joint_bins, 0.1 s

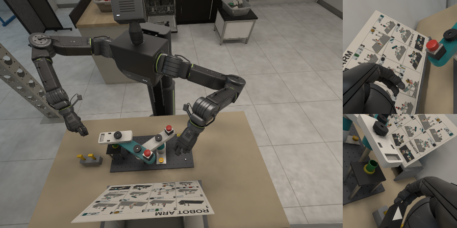R joints 116 43 -126 109 105 -31 -3, 506 -97 203, 0 0 -100, 51 86 0, 39, tips 12 12 104, 20 64 105, 6 64 105, -9 36 47, -18 35 43. L joints 130 104 -110 120 90 -74 4, 402 419 286, 0 0 -100, -97 26 0, 43, tips 12 -11 104, 20 -67 106, 6 -68 105, -8 -34 56, -18 -34 49. Torso joints 749. Base. Camera 657 515 899, -51 -29 -81, -45 89 -3

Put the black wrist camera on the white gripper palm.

128 123 133 130 108 121 164 77 128 128 128 128 128 128 128 128 128 128 128 128 128 128 128 128 128 128 128 128 128 128 137 128 128 128 128 128 128 128 128 128 128 128 128 128 128 128 128 128 128 128
